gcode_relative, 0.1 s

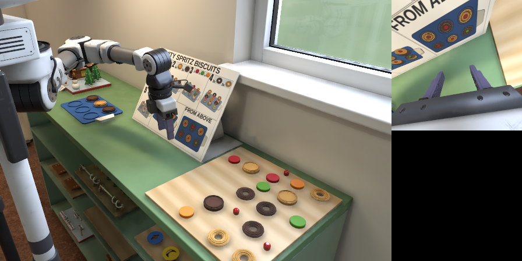R 556 -145 90, 9 -2 -100, -38 -92 -1, 61. Camera -80 -787 560, 69 56 -46, 64 -77 0

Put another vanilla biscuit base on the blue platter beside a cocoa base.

G91 G1 X-0.4 Y-24.7 Z1.0 A-0.1 B-0.4 C-2.1 S60.9
